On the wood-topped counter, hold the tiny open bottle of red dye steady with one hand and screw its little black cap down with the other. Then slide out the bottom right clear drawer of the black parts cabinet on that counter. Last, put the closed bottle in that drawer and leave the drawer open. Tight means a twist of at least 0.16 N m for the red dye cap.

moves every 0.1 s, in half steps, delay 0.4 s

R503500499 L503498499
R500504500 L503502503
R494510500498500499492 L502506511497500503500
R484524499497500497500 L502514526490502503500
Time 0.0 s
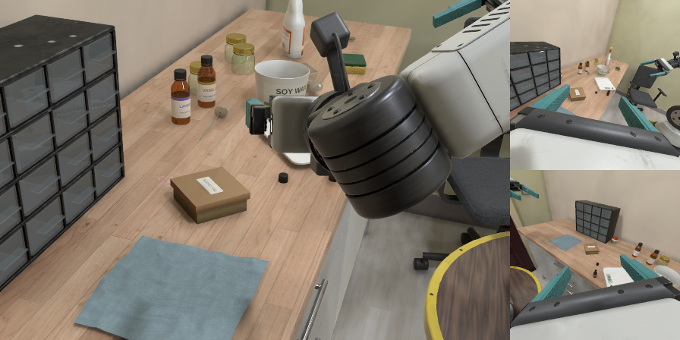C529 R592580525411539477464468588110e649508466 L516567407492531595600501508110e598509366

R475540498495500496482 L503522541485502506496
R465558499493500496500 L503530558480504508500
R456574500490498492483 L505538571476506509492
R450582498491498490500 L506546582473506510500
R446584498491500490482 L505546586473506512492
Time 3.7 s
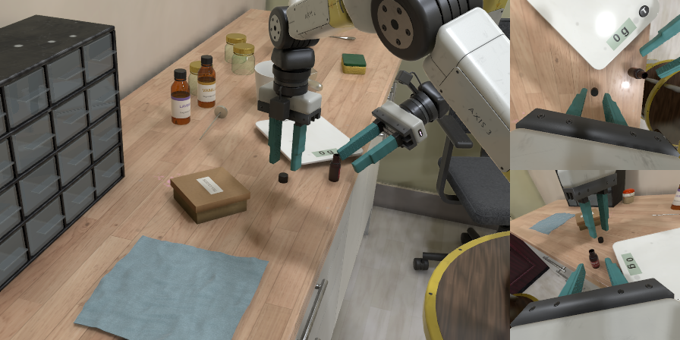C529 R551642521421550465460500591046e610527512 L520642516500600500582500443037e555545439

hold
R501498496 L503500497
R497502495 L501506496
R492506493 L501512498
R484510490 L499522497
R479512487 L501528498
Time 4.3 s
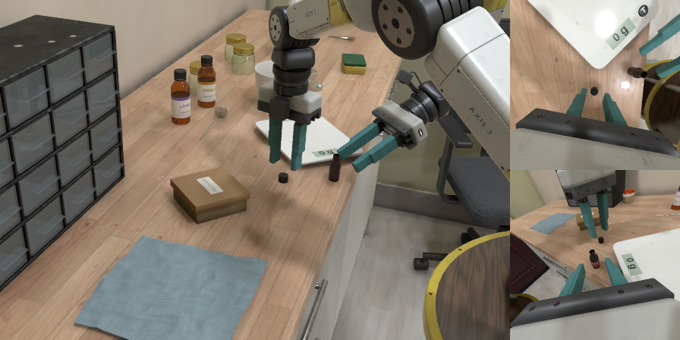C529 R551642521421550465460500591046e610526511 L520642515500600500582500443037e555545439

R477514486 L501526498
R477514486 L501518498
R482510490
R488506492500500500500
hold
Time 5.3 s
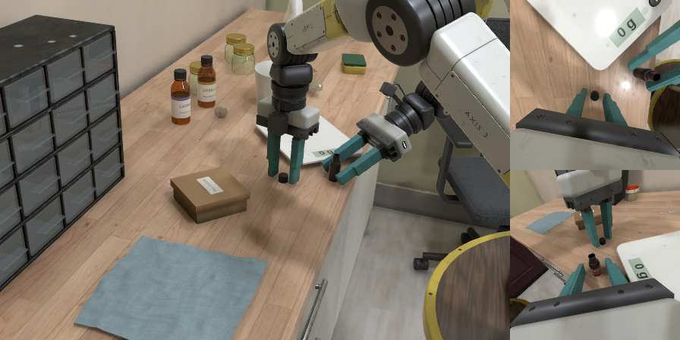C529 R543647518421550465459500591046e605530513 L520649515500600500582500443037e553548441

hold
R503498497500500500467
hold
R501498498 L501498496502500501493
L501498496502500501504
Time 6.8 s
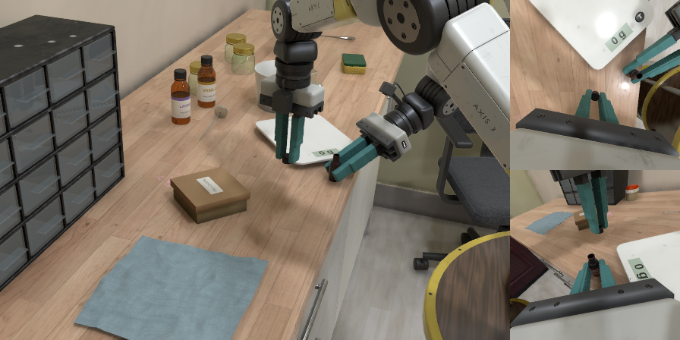C529 R543647518421550465459500591020e605530513 L522636516500600500584500446018e557542438

L542516501
L519516500
L507510498
hold
hold
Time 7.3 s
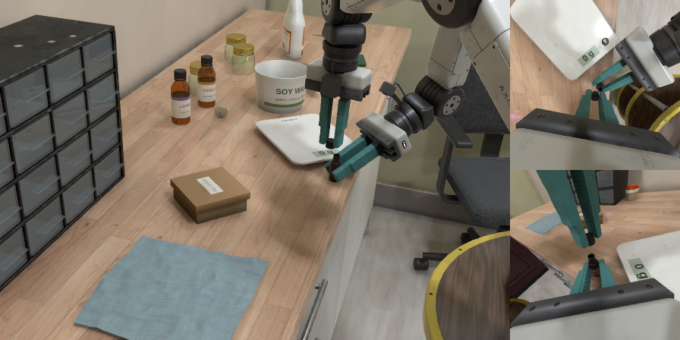C529 R543647518421550465459500591020e605530513 L543631518500600500588500452018e567534438

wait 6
L501500496
L499504497
L499506497
L501508498
L501508496
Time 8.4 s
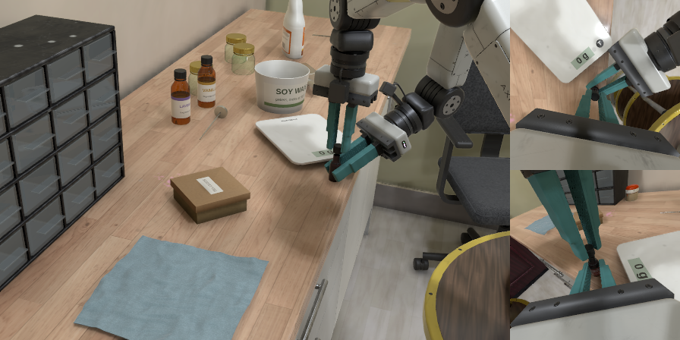C529 R543647518421550465459500591020e605530513 L545633519500600500588500452018e568535438

L501508496
L501508496
L501508498
L501506498
hold
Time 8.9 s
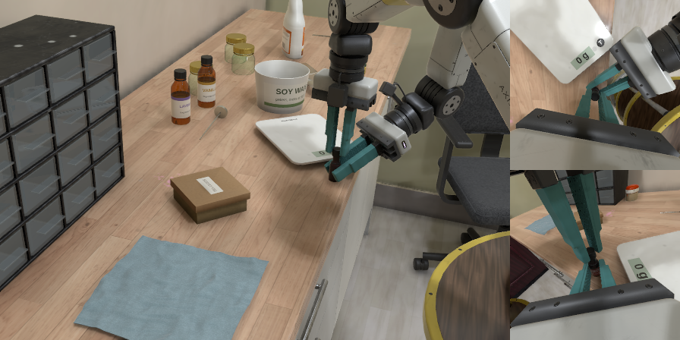C529 R543647518421550465459500591020e605530513 L545636519500600500588500452018e567535439

hold
L501502496500528500500
L501502498500560500500
L501502498500586500500
L501502498502602501500e465516490
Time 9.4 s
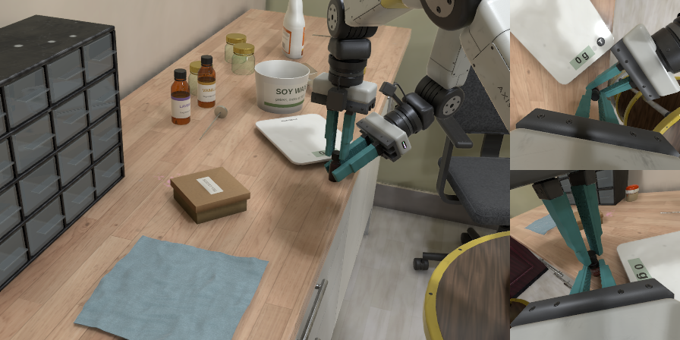C529 R543647518421550465459500591020e605530513 L545637519500600500588500452018e567536440

L501502498502608501500e461518489
L501502498500610500500e463520492
L501502498500612500500
L501502498503612499500
L501502498503610499500
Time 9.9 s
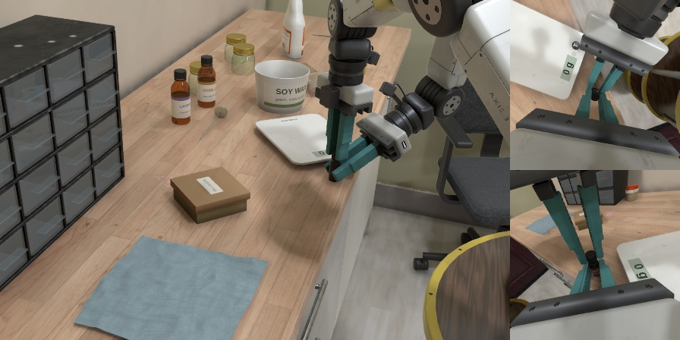C529 R543647518421550465459500591020e605530513 L545637519500600500546500411018e562538438

L503502499500610500500
L502502501500612500500e467528497
L502502501502612501500e464530494
L503502499503610499500
L503502499501610498500
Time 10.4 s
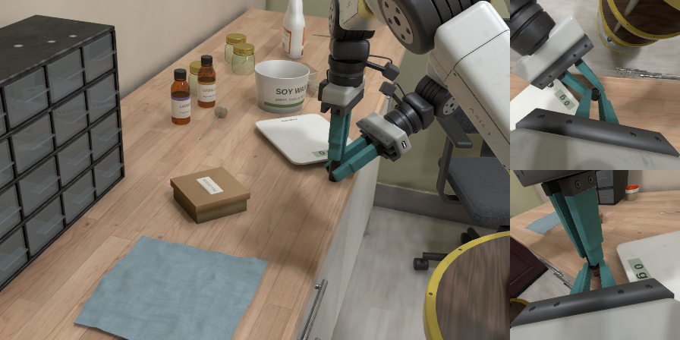C529 R543647518421550465459500591020e605530513 L545638519500600500446500416018e554542435

L503502499500612500500
L503502499502612501500
L503502499500610500500e470532496
L503502497500610500500
L503502499501612498500
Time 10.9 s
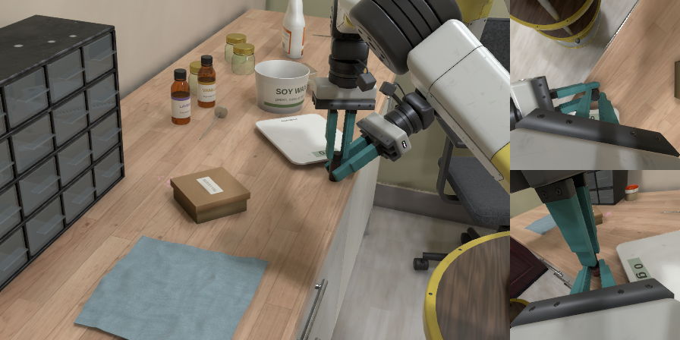C529 R543647518421550465460500591020e605530513 L545638519500600500401500514018e545549433

L503502497501612498500
L503502497500610500500e477534499
L503502497500608500500e477534499
L503502497500598500500e481530500
L503502497500582500500
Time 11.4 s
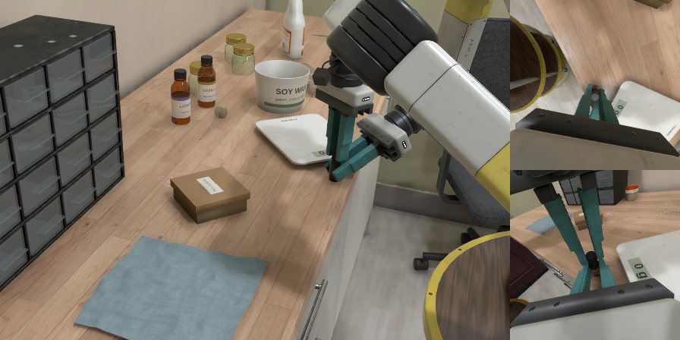C529 R543647518421550465459500591020e605530513 L545638519500600500453500588018e540554432

L503502497500562500500
L503502497500544500500
L503502497500526500500
hold
hold
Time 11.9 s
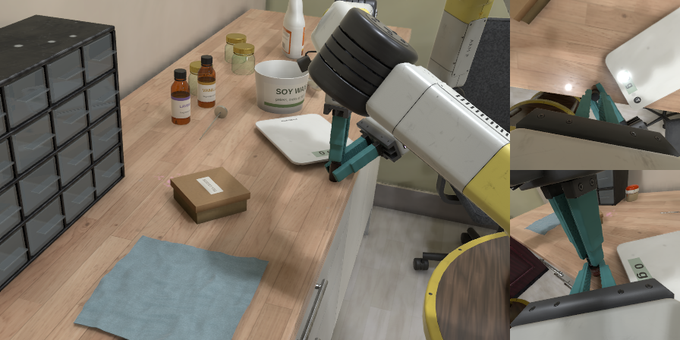C529 R543647518421550465459500591020e605530513 L545638519500600500543500590018e535561431

R501498496500496500522 L503502497500504500511
hold
hold
hold
hold
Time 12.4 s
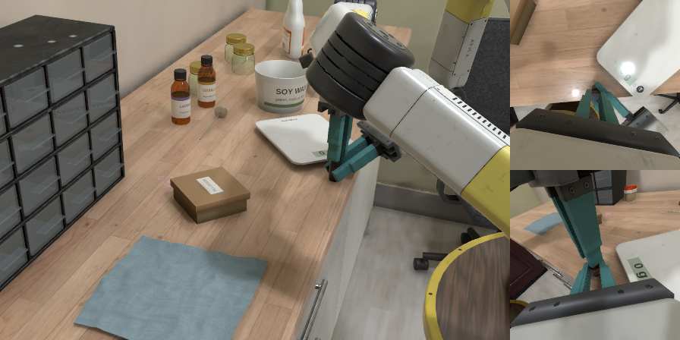C529 R543647518420550466461500592020e605530513 L545638519500600500560500580018e535562431

hold
L501496498
L501488498
L501478498
L495462496
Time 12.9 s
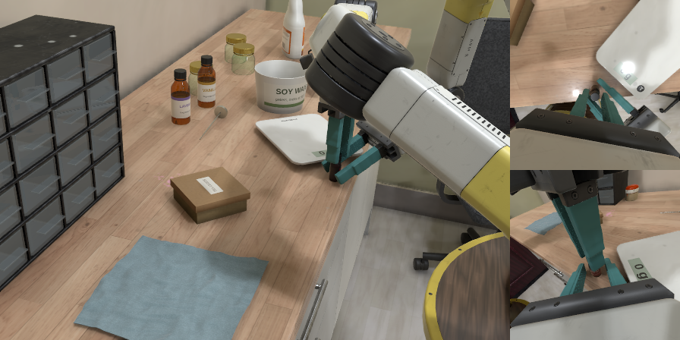C529 R543647518421550465459500591042e605530513 L546639518500600500561500579029e535562432

L485450493
L456452485503498503500
L425466477504496508503e486494472
L405484474506492515500e482498466
L399498474508490520512e484494465
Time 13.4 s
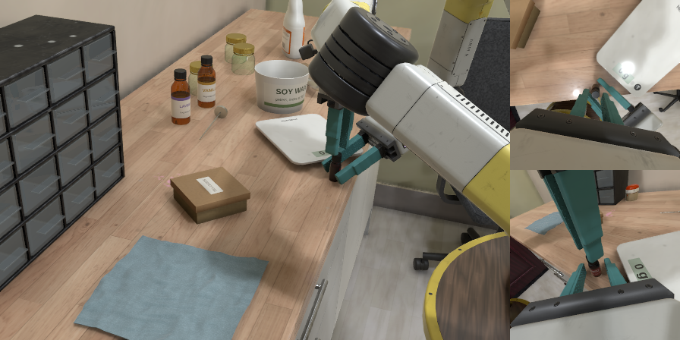C529 R543647518421550464459500591042e605530513 L544633518500600500561500579029e536560431

R503494499504500495500 L396502471509488524500e486492461
R503488497506500489500 L395502473509488524509
R503482497509502480500 L395502473511490525500
R503476499512502472500 L395502473511490525509
R503472497513502468500 L396502471511488523500e484502465
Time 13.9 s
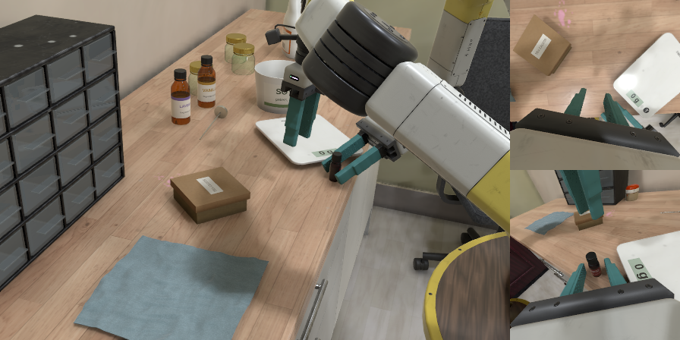C529 R543647518421551465459500591042e605530513 L521627513488599504556503583041e533557423

R504472499515504469500 L397500474513488523509e484506465
R504478501512504477500 L397502474513490523500e486506468
R504486501507502485500 L397500474513490523507e487506470
R502492501503500492500 L395500473513490523500e486510472
L397500474515490524500e486514474
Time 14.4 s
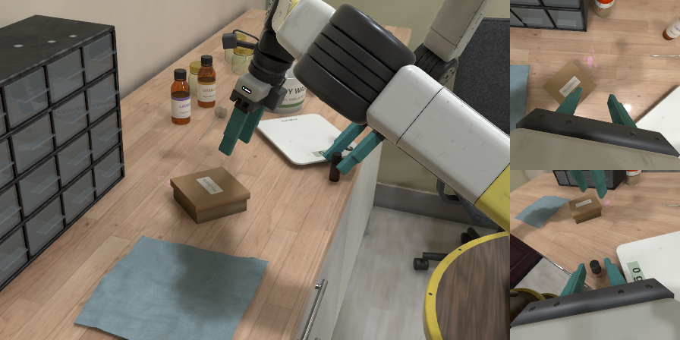C529 R544641518435570472461501592042e610519499 L492628506466593511545506589067e530555412

L400506477516492522500
L407514481514492520500
L425522491509494516500
L447528501505496510500
L469524504504498506500
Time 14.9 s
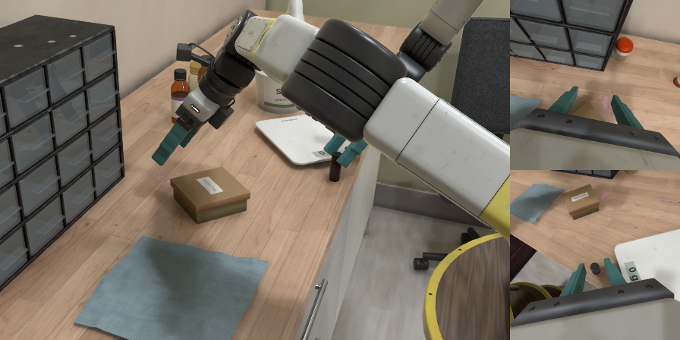C529 R544639518442577476462500592042e615515492 L463629499445582518535503593075e526557404

L482516502
L494506500
hold
L503498499
hold
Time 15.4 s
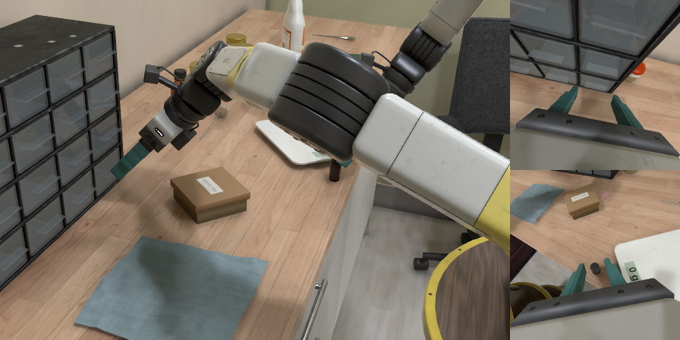C529 R544639518442577476462500592042e615515492 L447636498437575521531500595075e523563404

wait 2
L496504499e492516504
L491510501
L484518503
L482520504
L484516503
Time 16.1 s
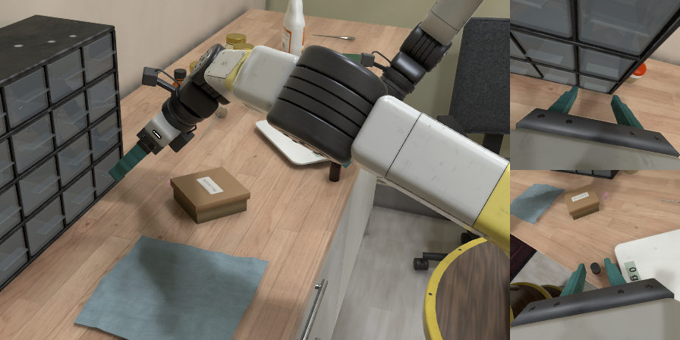C529 R544639518442577476462500592042e615515492 L446636499436574521531500595075e522564405

L489512502
hold
hold
L501498496500500500460
L501498496500500500460
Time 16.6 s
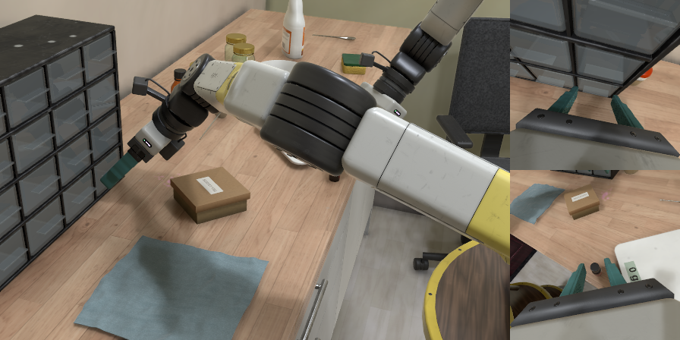C529 R544639518442577476462500592042e615515492 L441642500437574521531500595075e521570408

L501498498500500500460
hold
L503498499500500500460
L503498499500500500490
L503498497500500500490
L508498496500500500490
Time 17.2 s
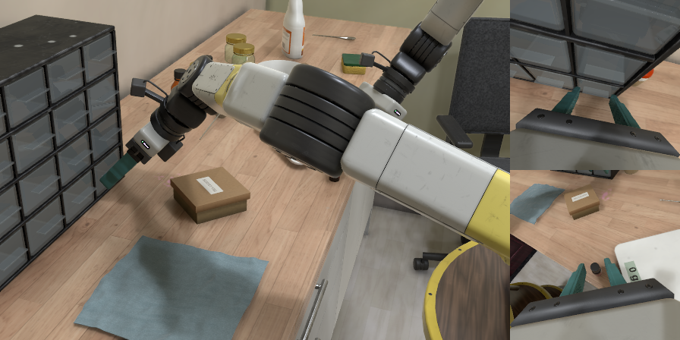C529 R544639518442577476462500592042e615515492 L441642500437574521531500595056e521570408

L515498494
L527498490
L536498487
L539498486e501488484
L538498488e499490483
L529498489
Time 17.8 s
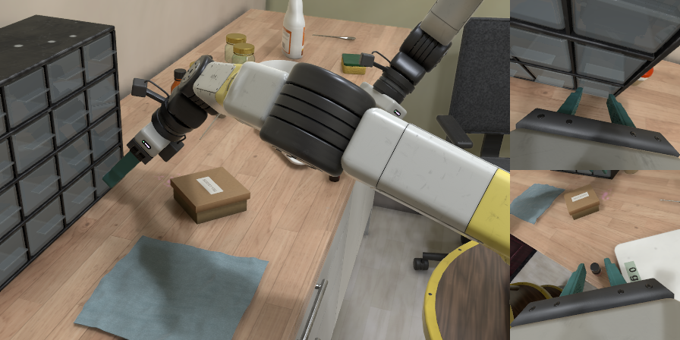C529 R544639518442577476462500592042e615515492 L442642500437574521531500595055e521570407

L519498494500500500540
L510498497500500500540
L503498497500500500540
L503498499500500500540
L501498498500500500534
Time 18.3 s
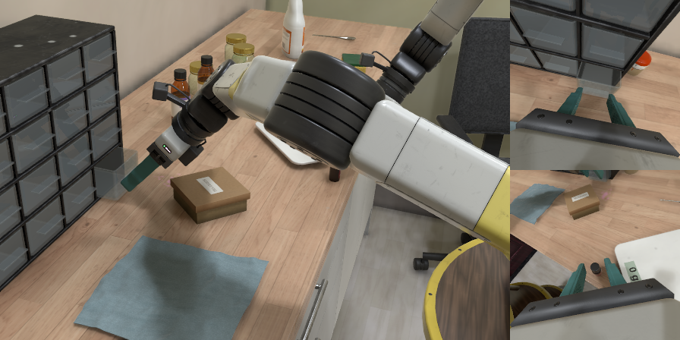C529 R544639518442577476462500592042e615515492 L451642497436574521531500595055e522565403

hold
hold
hold
hold
hold
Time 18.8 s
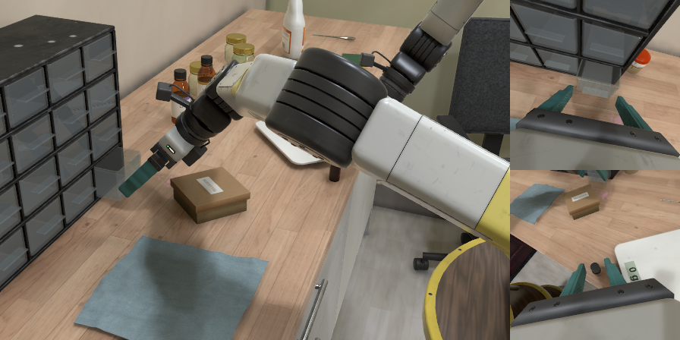C529 R544639518442577476462500592042e615515492 L452642497436574521532500595095e522564403

hold
L498494499
L491486501
L482478504
L475472506
L479476506
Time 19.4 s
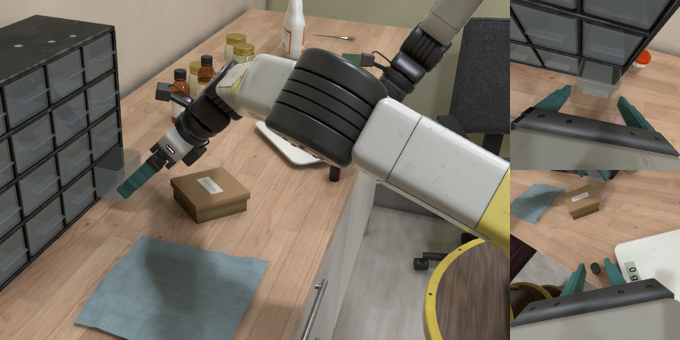C529 R544639518442577476462500592042e615515492 L451642497436574521531500595104e522564403

L486484504
L494492500
hold
hold
R501498496502500501460 L503498499500500500476
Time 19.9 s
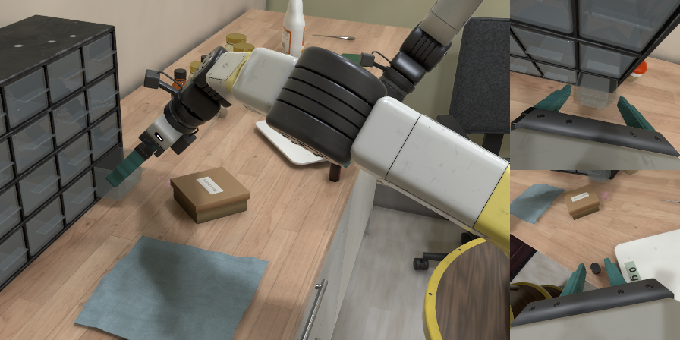C529 R544639518442577476462500592042e615515492 L446637498436574521531500595104e522565405

R501500498502500501460
R501500498500500500460
hold
R503498499500500500475
hold
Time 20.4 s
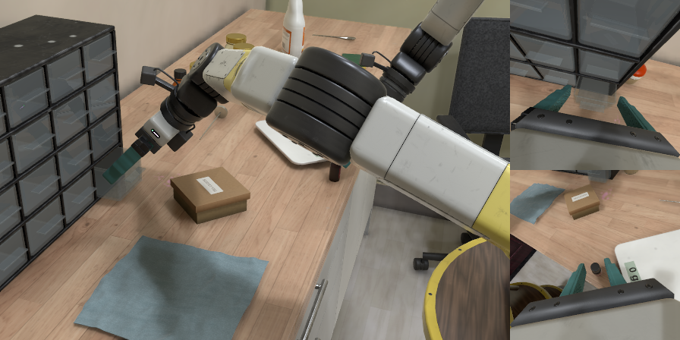C529 R544639518441577476462500592042e615515492 L445636499436574521531500595104e522565405

R501492498 L505496497
R501484496 L510496497
R499470497 L517496493
R494454498 L527496490
R479446499 L536496487e501490484
R458448499 L546498484
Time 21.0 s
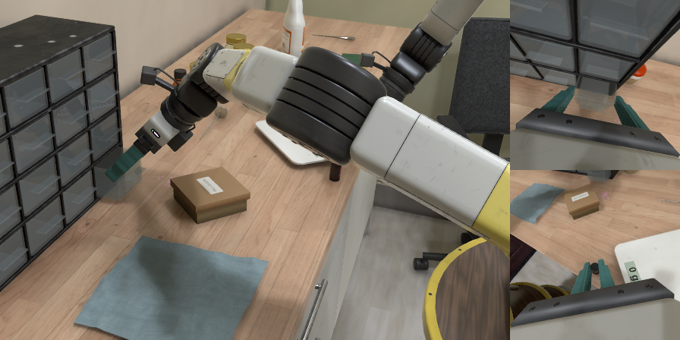C529 R544638518442577476462500592017e616514491 L446636499436574521531500595089e522564405

R441460499 L546496484
R430474500 L541496486
R426482500 L529496489
R424484500 L520496492
R426486500 L512496496
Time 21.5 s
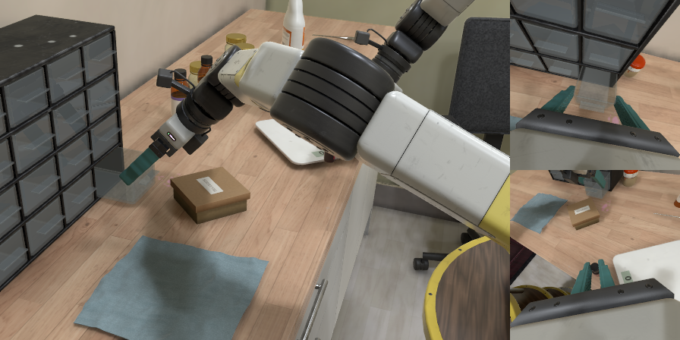C529 R539627518442578476462500592017e620512487 L453636496436574521531500595089e523561401

R426486500 L508496496
R426486500
R426486500
R426484500
R426484500
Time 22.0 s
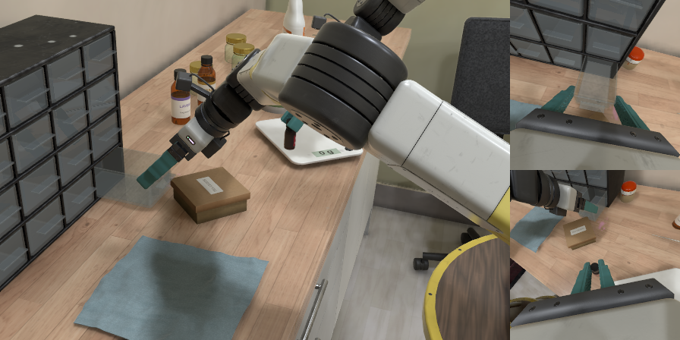C529 R516622519442578476462500592017e607516488 L460636494436574521531500595089e525556399

R426486500
R426486500
R429486499
R437486500
R452488498
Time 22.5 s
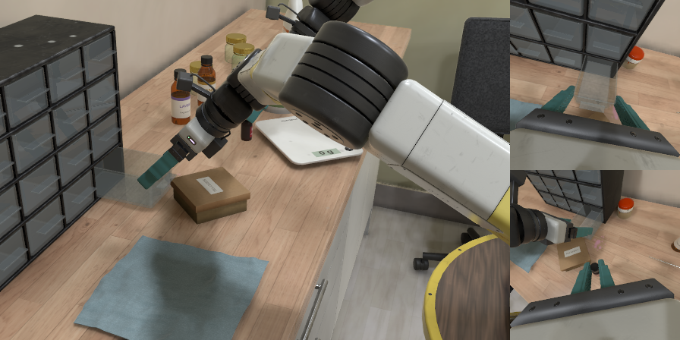C529 R497619520442578476462500592017e597520489 L460636494436574521531500595089e525556399

R468492500
R484494499
hold
R501498498
hold
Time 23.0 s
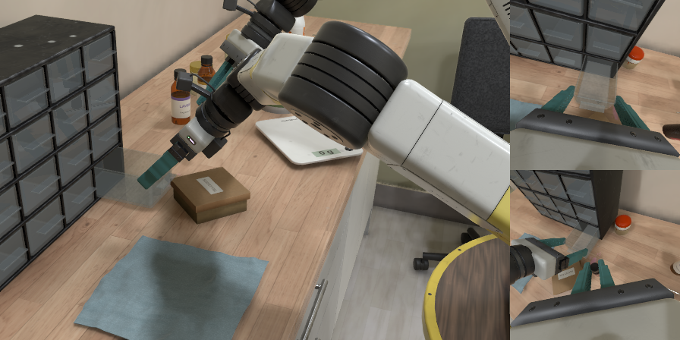C529 R478615520442578476462500592017e584527489 L460636494436574521531500595089e525556399

hold
hold
hold
R504498499
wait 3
L503496499501500498515
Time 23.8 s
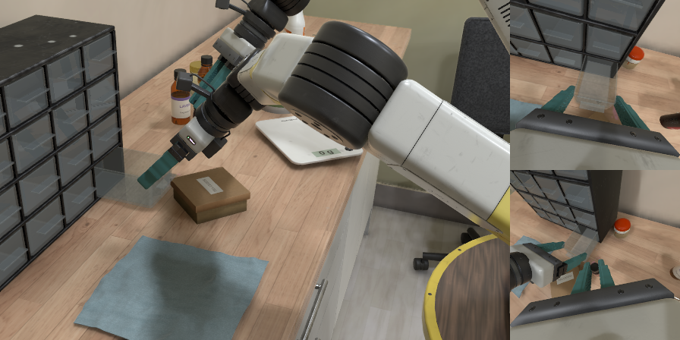C529 R477615520442578476462500592017e583527489 L460636494436574521531500595089e525556399

hold
hold
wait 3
R497498495 L504498495500500500500
R493498489500498500500 L510492495
R484498480501492498500 L518480491
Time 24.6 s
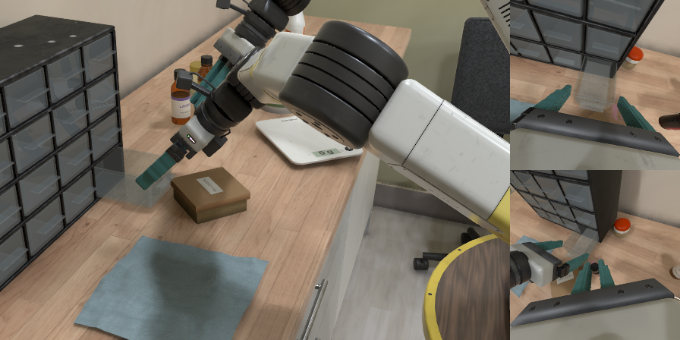C529 R477615520442578476462500592017e583527489 L460635494436574521531500595104e525556399

R471496467501488498500 L529468484e508480482
R455496451500482500500 L532458467e514470465
R443498438502478501500 L534454444500502500500e522458446
R436500434502476501500 L528460425e527454433
R433502431499474502500 L517470413500502500500e529460427
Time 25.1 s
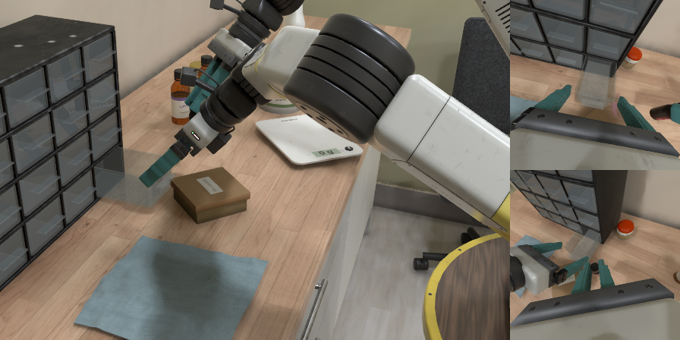C529 R473615516444578473457500590017e580530488 L464631492436574521531500595104e527553396

R439520437499474502500 L509480418
R455550451499480502500 L505486430499502497500
R475568473499486504500 L505488449
R492568491 L505492468
R501554498 L503496484500500500500
